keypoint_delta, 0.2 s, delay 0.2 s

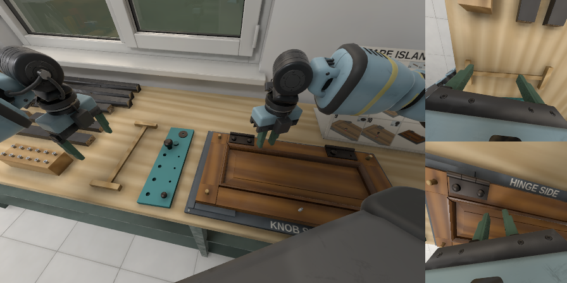R 158 359 314, 1 100 -1, 96 0 27, 28. L -339 344 302, 0 100 1, 31 0 95, 95. Base. Head -17 49. Camera 438, 0 75 66, 100 0 0

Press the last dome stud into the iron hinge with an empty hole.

R380505488505499485492499513 L500501500 B500500500
